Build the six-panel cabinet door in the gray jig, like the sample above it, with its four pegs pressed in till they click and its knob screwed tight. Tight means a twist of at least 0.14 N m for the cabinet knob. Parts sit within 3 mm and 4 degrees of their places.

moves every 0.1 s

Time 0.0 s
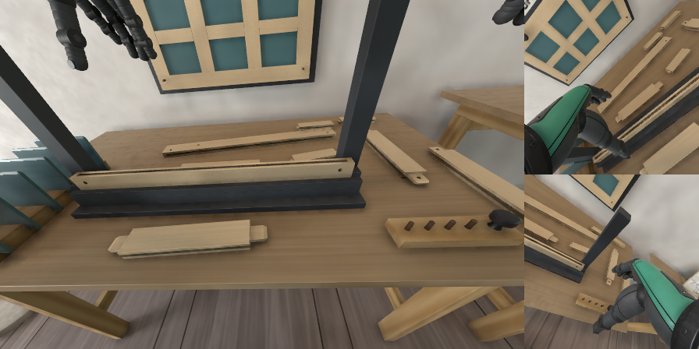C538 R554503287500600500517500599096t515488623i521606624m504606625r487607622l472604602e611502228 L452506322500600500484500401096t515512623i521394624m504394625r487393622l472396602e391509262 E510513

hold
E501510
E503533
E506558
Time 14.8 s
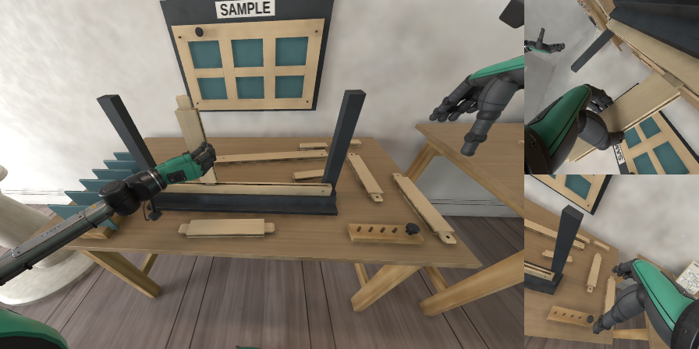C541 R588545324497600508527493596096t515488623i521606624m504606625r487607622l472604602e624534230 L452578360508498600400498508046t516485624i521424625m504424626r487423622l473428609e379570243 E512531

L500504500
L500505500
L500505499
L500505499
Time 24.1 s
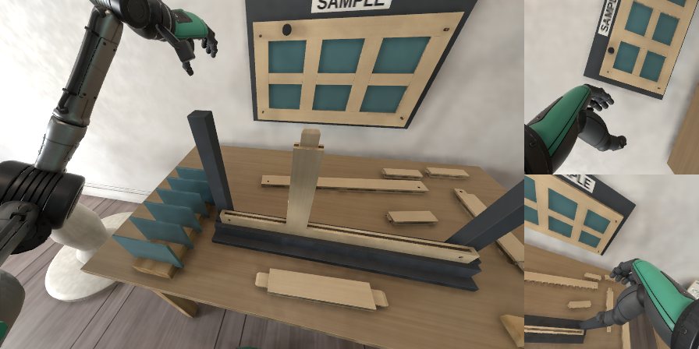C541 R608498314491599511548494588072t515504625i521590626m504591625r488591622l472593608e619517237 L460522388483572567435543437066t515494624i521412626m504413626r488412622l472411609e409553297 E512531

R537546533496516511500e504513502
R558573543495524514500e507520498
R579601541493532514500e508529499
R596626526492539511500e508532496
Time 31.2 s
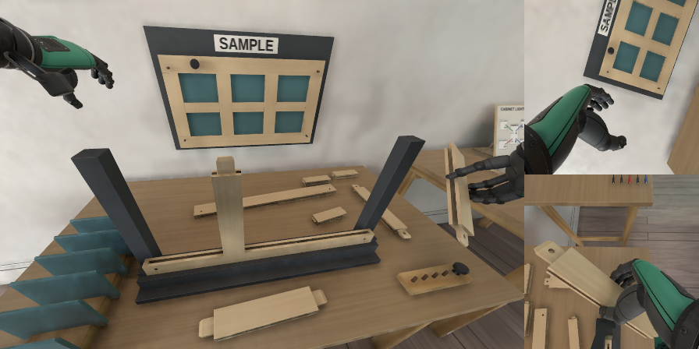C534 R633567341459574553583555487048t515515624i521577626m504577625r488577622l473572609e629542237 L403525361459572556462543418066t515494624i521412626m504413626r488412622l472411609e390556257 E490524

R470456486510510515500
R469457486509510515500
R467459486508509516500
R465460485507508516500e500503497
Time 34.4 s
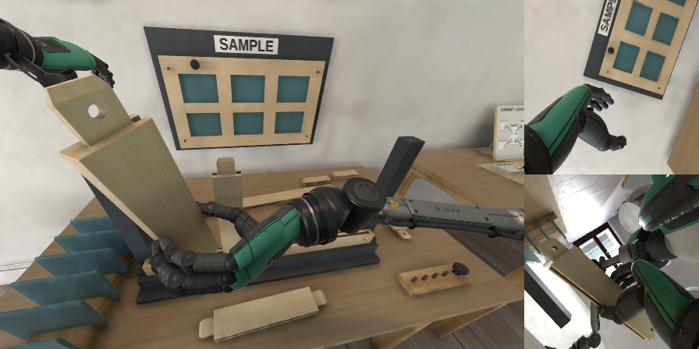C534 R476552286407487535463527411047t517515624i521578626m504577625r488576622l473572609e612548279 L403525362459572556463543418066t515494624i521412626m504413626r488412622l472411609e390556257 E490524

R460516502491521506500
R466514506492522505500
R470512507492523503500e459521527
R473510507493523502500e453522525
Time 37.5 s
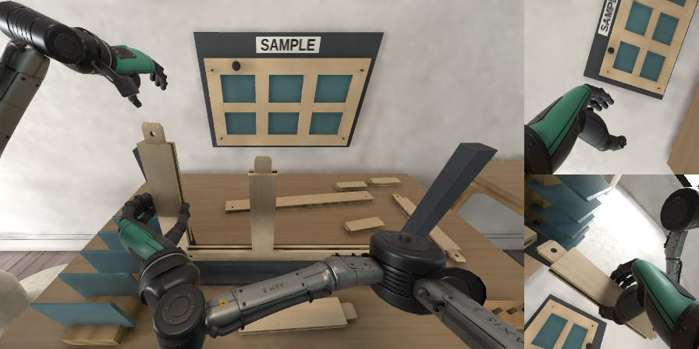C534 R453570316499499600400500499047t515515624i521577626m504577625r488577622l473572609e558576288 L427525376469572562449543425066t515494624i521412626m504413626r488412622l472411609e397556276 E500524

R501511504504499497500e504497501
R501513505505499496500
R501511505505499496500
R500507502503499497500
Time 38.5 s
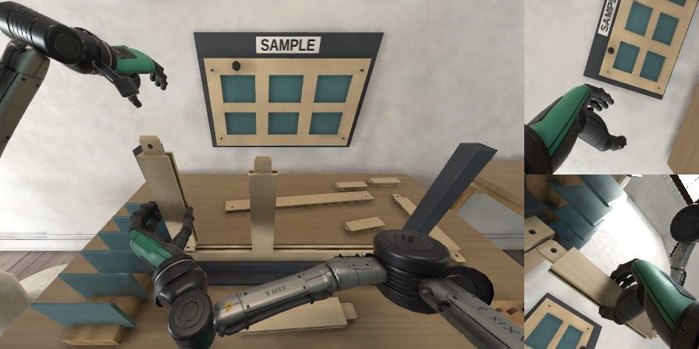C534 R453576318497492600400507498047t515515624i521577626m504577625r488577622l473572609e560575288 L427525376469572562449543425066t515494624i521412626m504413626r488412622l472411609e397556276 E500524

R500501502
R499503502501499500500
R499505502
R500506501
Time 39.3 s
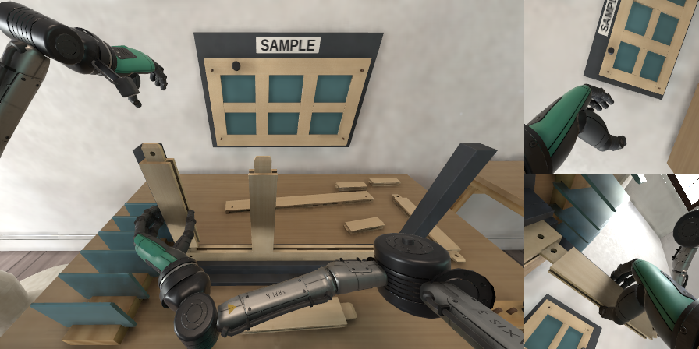C534 R452580319496490599400507497048t515515624i521577626m504577625r488577622l473572609e560577287 L427525376469572562449543425066t515494624i521412626m504413626r488412622l472411609e397556276 E500524

R500505500
R500506500
R500506500
R500505500
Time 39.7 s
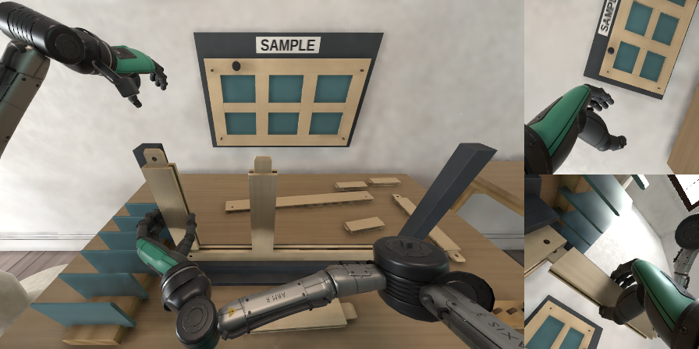C534 R452582319496490599400507497048t515515624i521577626m504577625r488577622l473572609e560578287 L427525376469572562449543425066t515494624i521412626m504413626r488412622l472411609e397556276 E500524

R500505500
R501505500
R501505500
R500505500
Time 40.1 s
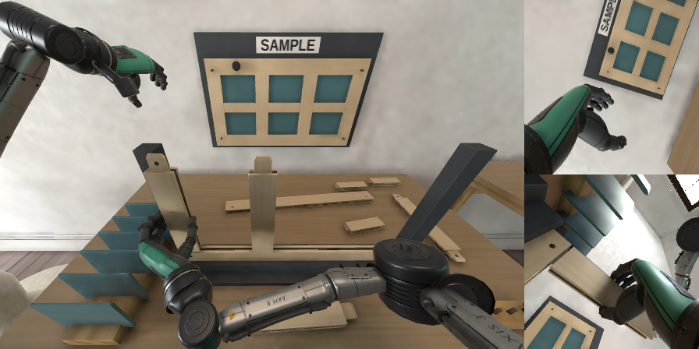C534 R452584319496490599400507497048t515515624i521577626m504577625r488577622l473572609e561579286 L427525376469572562449543425066t515494624i521412626m504413626r488412622l472411609e397556276 E500524

R500504500
R500502500
hold
R500501500
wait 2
R500499500
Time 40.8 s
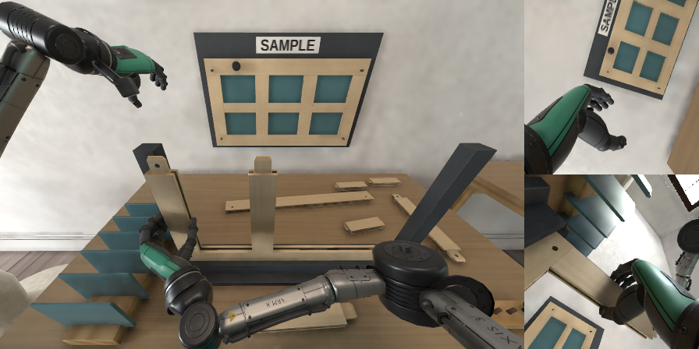C534 R452585319496490599400506497048t514515624i520577626m504577625r487577622l473572609e561580286 L427525376469572562449543425066t515494624i521412626m504413626r488412622l472411609e397556276 E500524

hold
R500500500500500500500
Rt502539488m500488497
Rt501525495i501484497m500493498r500496499
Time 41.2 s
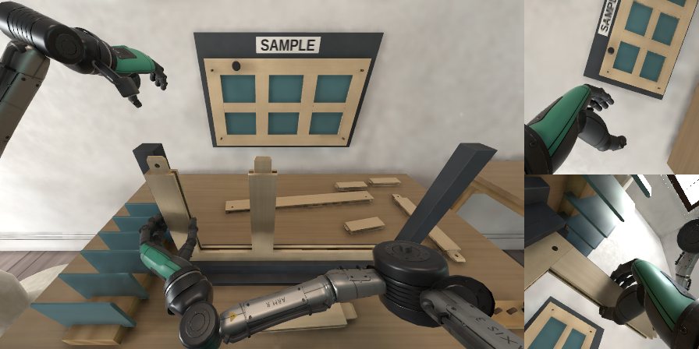C534 R452585319496490599400506497048t515514624i521577626m504577625r487577621l473572609e561580286 L427525376469572562449543425066t515494624i521412626m504413626r488412622l472411609e397556276 E500524

Rt500504500i500497500m500499500r500499500
Rt500499500i500501500m500501500r500501500l500501500
Rt500499500i499502500m500502500r500502500l500502500
Rt500499500i500502500m500502500r500503500l500503500
Rt500499500i500502500m500503500r500503500l500503500
Rt500494500i500506500m500507500r500507500l500510500
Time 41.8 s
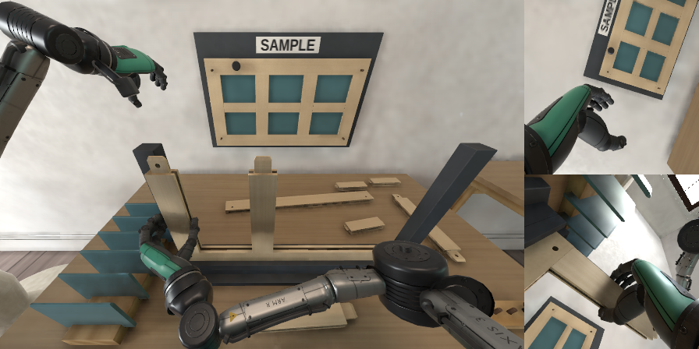C534 R452586319496490599400506497054t515511624i520580626m504580625r487580622l473575609e561580286 L427525376469572562449543425066t515494624i521412626m504413626r488412622l472411609e397556276 E500524

Rt500492499i500508499m500509500r500508500l501512501
Rt500495500i501506500m500505500
Rt500499500
R500500497l499503499
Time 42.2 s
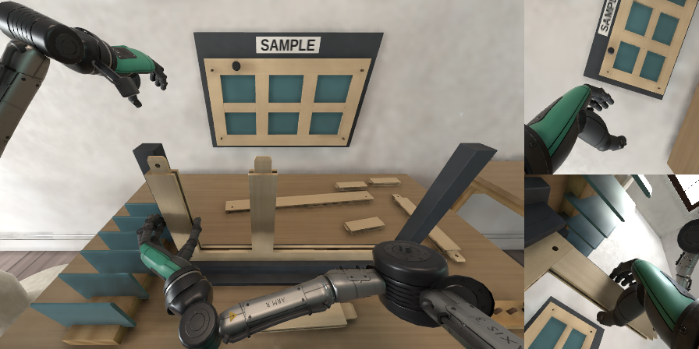C534 R452586319496490599400507497068t515505624i521588626m504587625r487587622l474587610e561580286 L427525376469572562449543425066t515494624i521412626m504413626r488412622l472411609e397556276 E500524

R500500489i500499500
R501497482t500497500i500503500m500504500r500504500l499506498
R504488479499499501500
R508475481498497502500
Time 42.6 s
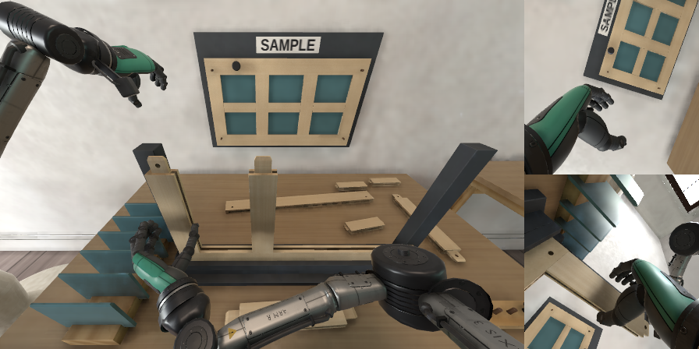C534 R453583312495491599400506496072t515503624i521590626m504590625r487591622l473592608e561581285 L427525376469572562449543425066t515494624i521412626m504413626r488412622l472411609e397556276 E500524

R513463488496495502500e515484507
R516454494495495502500e519477510
R517450496495494503500e520476509
R517450496495494503500e521475507
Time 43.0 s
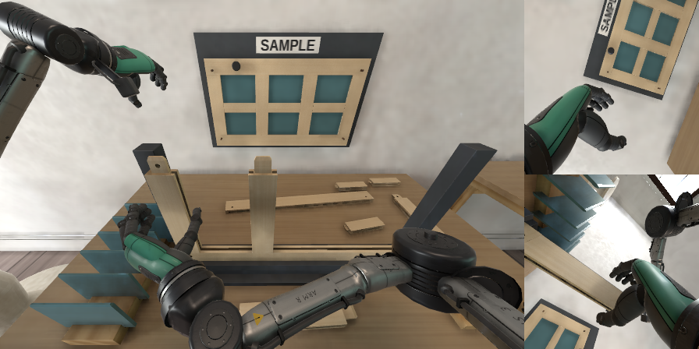C534 R459565309487498599401502487074t515502624i521591626m504591625r487591622l472593608e568572288 L427525376469572562449543425066t515494624i521412626m504413626r488412622l472411609e397556276 E500524

R517449497495494503500e520474506
R517449497495494503500e520472504
R518450497494494503500e520472503
R518450497494495504500e520471501
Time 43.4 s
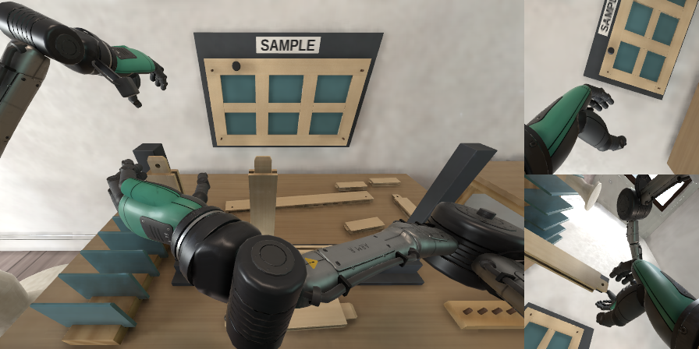C534 R466543307478505597402496478074t515502624i521591626m504591625r487591622l472593608e578560290 L427525376469572562449543425066t515494624i521412626m504413626r488412622l472411609e397556276 E500524

R519451498494495504500
R521451499493496504500
R525454501491498504500
R529456503490500505500
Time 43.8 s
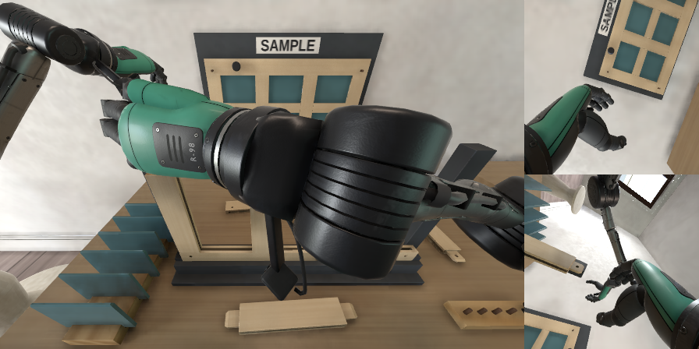C534 R476523307472514595404487474074t515502624i521591626m504591625r487591622l472593608e587549289 L427525376469572562449543425066t515494624i521412626m504413626r488412622l472411609e397556276 E500524

R533460506488503506500
R538466510485507506500
R542475513483511506500
R545485516481514506500e520487486
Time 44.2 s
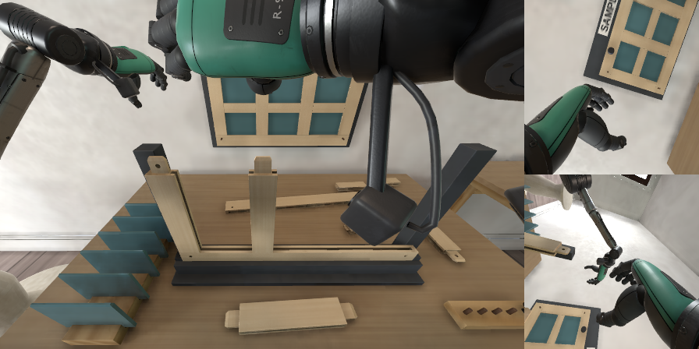C534 R492509311479532592404474487074t515502624i521591626m504591625r487591622l472593608e595542284 L427525376469572562449543425066t515494624i521412626m504413626r488412622l472411609e397556276 E500524

R545498520479518505500
R544508522479521504500
R541516524480522504500
R538522526481522504500
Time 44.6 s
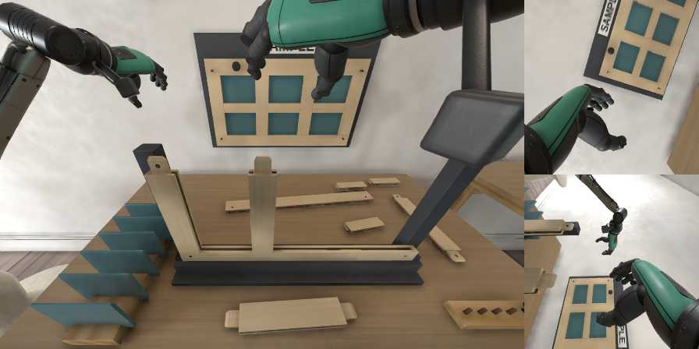C534 R510511318498555583407468519074t515502624i521591626m504591625r487591622l472593608e602539279 L427525376469572562449543425066t515494624i521412626m504413626r488412622l472411609e396556276 E500524

R535527527481521504500
R533530528482520504500
R529533529484519504500
R525535529486518504500
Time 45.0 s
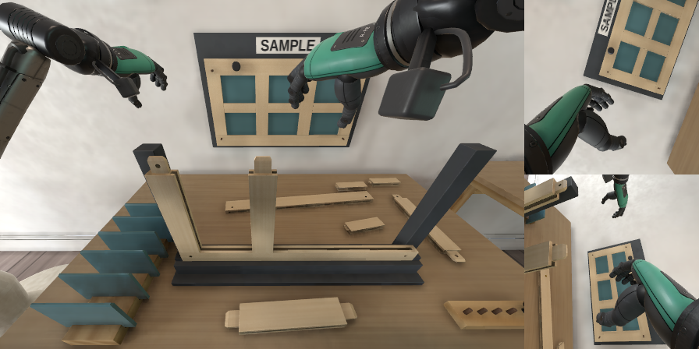C534 R528526331517578560423473558074t515502624i521591626m504591625r487591622l472593608e606542276 L427525376469572562449543425066t515494624i521412626m504413626r488412622l472411609e397556276 E500524

R521537530487516504500
R518540530488514505500
R516541530490513505500
R513542530491512505500
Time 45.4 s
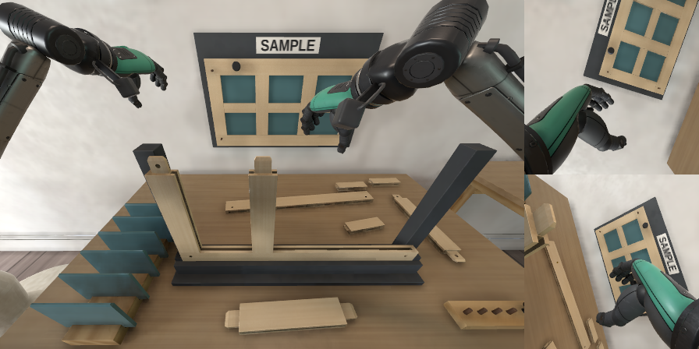C534 R536544343522589540440480577074t515502624i521591626m504591625r487591622l472593608e606549276 L427525376469572562449543425066t515494624i521412626m504413626r488412622l472411609e397556276 E500524

R510542530492511506500
R508543530493510506500e495514502
R506544530493510505500e494513503
R503545530494509505500e491514505
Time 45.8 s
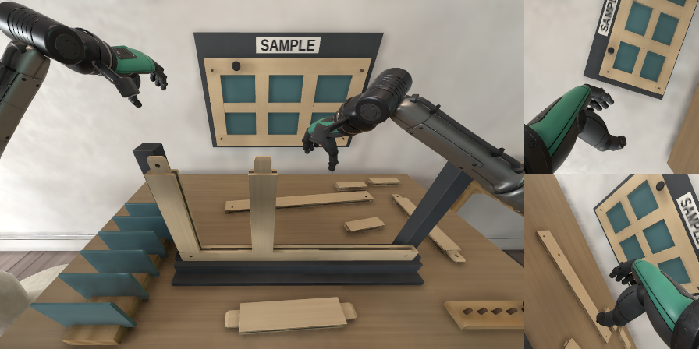C534 R540563356519595524455486588074t515502624i521591626m504591625r487591622l472593608e604555277 L427525376469572562449543425066t515494624i521412626m504413626r488412622l472411609e397556276 E500524

R502545530495508506500
R501545530496508506500
R500545529496508506500
R500545529496508506500
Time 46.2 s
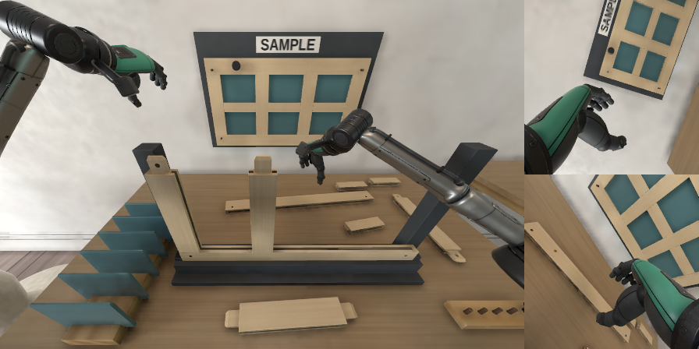C534 R541583369513598514468491594074t515502624i521591626m504591625r487591622l472593608e598562279 L427525376469572562449543425066t515494624i521412626m504413626r488412622l472411609e397556276 E500524

R500545529496508505500
R500545530496508505500
R500545530496508506500
R500543528497508506500e475506510
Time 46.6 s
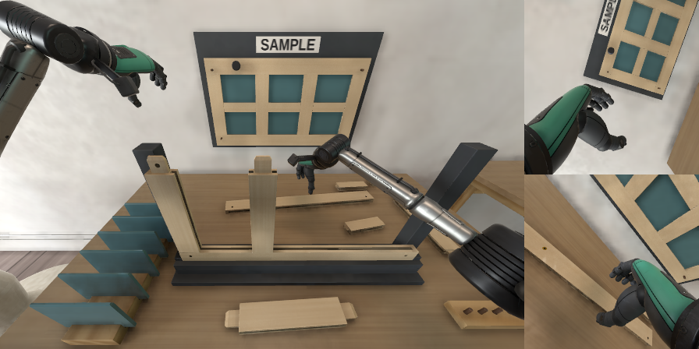C534 R542604381506600505480497598074t515502624i521591626m504591625r487591622l472593608e588568284 L427525376469572562449543425066t515494624i521412626m504413626r488412622l472411609e397556276 E500524

R500538524497507505500
R500534520498505504500
R499533515499503503500
R499529510500502501500
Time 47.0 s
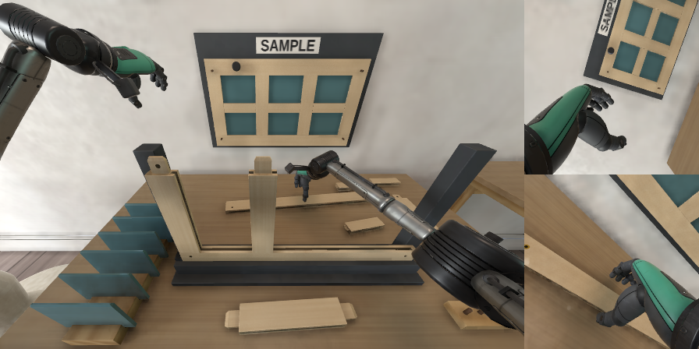C534 R542619389501600500488500599074t515502624i521591626m504591625r487591622l472593608e577570287 L427525376469572562449543425066t515494624i521412626m504413626r488412622l472411609e397556276 E500524

R499521505
R499512502501501500500
hold
R500500500
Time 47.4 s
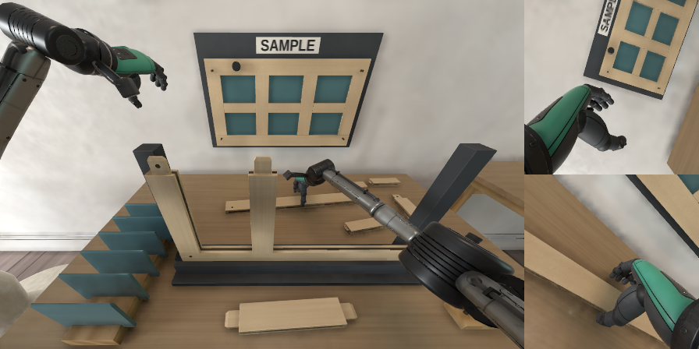C534 R542627391500600499490501599074t515502624i521591626m504591625r487591622l472593608e573571288 L427525376469572562449543425066t515494624i521412626m504413626r488412622l472411609e397556276 E500524

hold
hold
R500505501
R501512501500499500500t500503500i500499500m500497500r500497500l500497501
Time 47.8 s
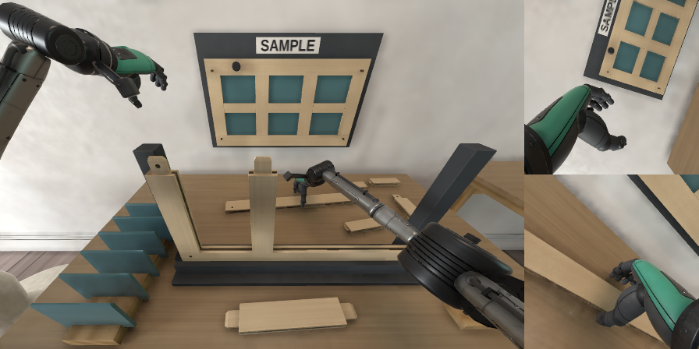C534 R542629391500600500490500599074t515502624i521591626m504591625r487591622l472593608e573571288 L427525376469572562449543425066t515494624i521412626m504413626r488412622l472411609e397556276 E500524

R501515500t500506500i500497500m500495500r500495500l500495501
R500514500i500496500m500495500r500495500l500495501
R500509500501500500500t500505500m500495500r500495500l500497500
Rt500505500i500496500m500495500r500495500l499500499
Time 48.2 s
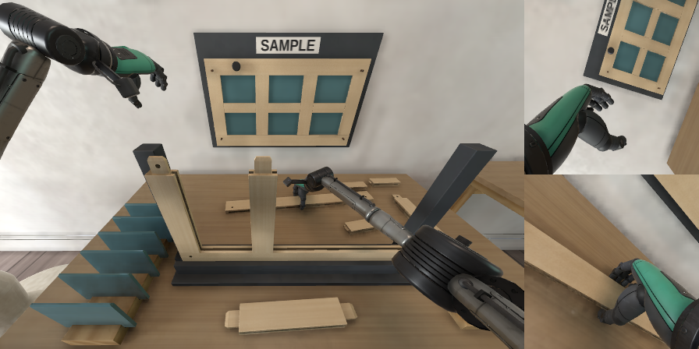C534 R542634391500600500489500599062t515509624i521587626m504585625r487585622l474583611e571573288 L427525376469572562449543425066t515494624i521412626m504413626r488412622l472411609e397556276 E500524

Rm500495500r500495500l499502499
Rt500505500i500496500m500495500r500495500l499503498
Rt500504500i500496500m500495500r500495500l499503498
Rt500504500i500496500m500500501r500495500l499506498
Rt500499500i500496500m500501500r500501500l499508498
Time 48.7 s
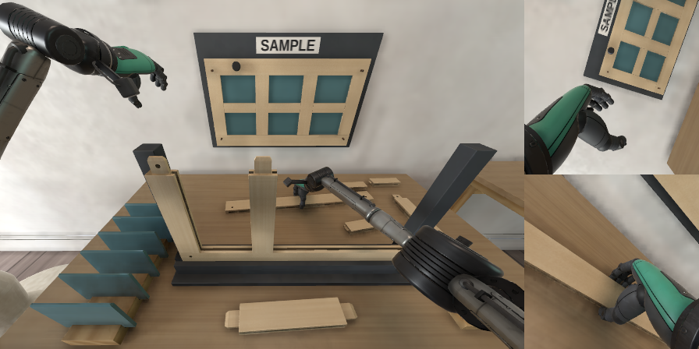C534 R542634391500600500489500599053t515513624i521582626m504580625r487580622l474582611e571573287 L427525376469572562449543425066t515494624i521412626m504413626r488412622l472411609e397556276 E500524

Ri500495500r500501500
Rt501500500i500500499m500499500r500499500
Rt501516498i500493499m500495499
Rt502531494i499485498m500491498r500496499l500499500
